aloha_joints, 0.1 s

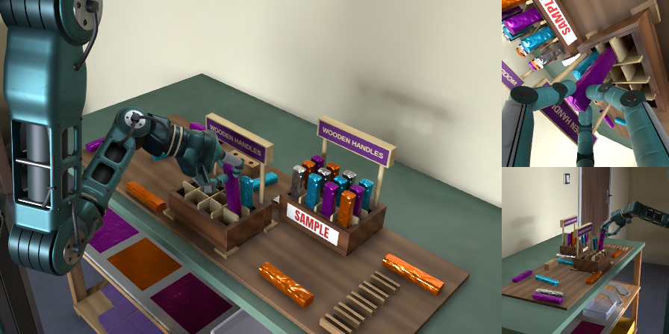R joints -57 -24 133 -60 -74 -80, 350 167 201, 57 34 -74, -75 57 -32, 21, tips 0 -22 152, 9 5 150, -21 12 151. Torso joints 787. Base. Camera 141 -757 834, 23 81 -55, 97 -26 2
[-0.989, -0.413, 2.326, -1.044, -1.294, -1.397, 0.14, 0.000, -0.022, 0.152, 0.009, 0.005, 0.150, -0.021, 0.012, 0.151, 0.787, 0.000, 0.000, 0.000]

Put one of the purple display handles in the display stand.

[-0.970, -0.385, 2.321, -1.013, -1.309, -1.450, 0.04, -0.001, -0.008, 0.146, 0.008, 0.005, 0.150, -0.008, -0.003, 0.143, 0.787, 0.000, 0.000, 0.000]
